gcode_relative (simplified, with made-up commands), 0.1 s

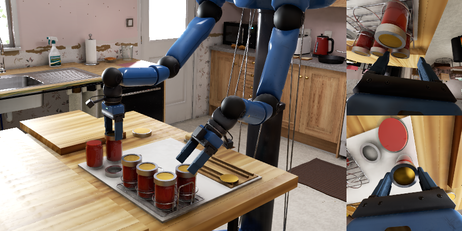R 684 -116 119, 0 0 -100, -8 -100 0, 69. L 702 323 152, 64 -22 -73, 32 95 0, 76. Base. Camera 1488 1167 669, -62 -72 -30, -76 65 1

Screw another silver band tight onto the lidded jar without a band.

T1 G91 G1 X0.1 Y0.0 Z-1.2 A0.0 B0.0 C-4.6 S63.3
